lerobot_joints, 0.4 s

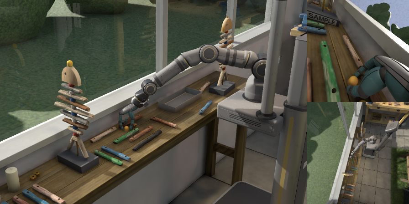R joints -36 70 20 56 -17 18 17, 471 497 17, -16 20 -97, 77 64 0, 16, tips 13 19 105, 13 57 106, 5 37 62. Torso joints 518. Base. Camera -747 1751 957, 58 -69 -42, -77 -64 0
{"j1.pos": -35.9, "j2.pos": 70.2, "j3.pos": 20.2, "j4.pos": 56.0, "j5.pos": -17.4, "j6.pos": 17.6, "j7.pos": 16.8, "grip.pos": 19, "thumb_x.pos": 13.1, "thumb_y.pos": 19.1, "thumb_z.pos": 104.5, "index_x.pos": 13.0, "index_y.pos": 57.4, "index_z.pos": 105.9, "middle_x.pos": 5.3, "middle_y.pos": 37.0, "middle_z.pos": 62.3, "t1.pos": 517.6, "forward.pos": 0.0, "left.pos": 0.0, "turn_left.pos": 0.0}

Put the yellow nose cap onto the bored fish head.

{"j1.pos": -36.2, "j2.pos": 70.6, "j3.pos": 19.9, "j4.pos": 55.9, "j5.pos": -17.4, "j6.pos": 17.2, "j7.pos": 17.0, "grip.pos": 10, "thumb_x.pos": 12.2, "thumb_y.pos": 22.0, "thumb_z.pos": 104.6, "index_x.pos": 13.0, "index_y.pos": 50.2, "index_z.pos": 105.1, "middle_x.pos": 5.3, "middle_y.pos": 37.0, "middle_z.pos": 62.4, "t1.pos": 517.6, "forward.pos": -0.1, "left.pos": 0.0, "turn_left.pos": 0.0}
